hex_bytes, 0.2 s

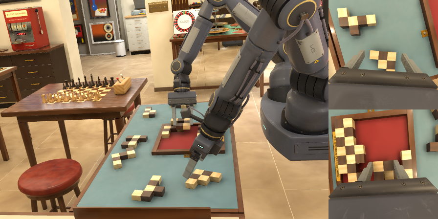R 25 496 1228, -7 89 -46, -99 0 14, 54. L 41 492 875, -40 89 22, 47 -1 88, 97. Base. Camera 550, -3 33 94, 99 10 0

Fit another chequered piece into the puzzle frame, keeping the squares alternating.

7F18007F680080080097F7FF8088078008008001DC800800800
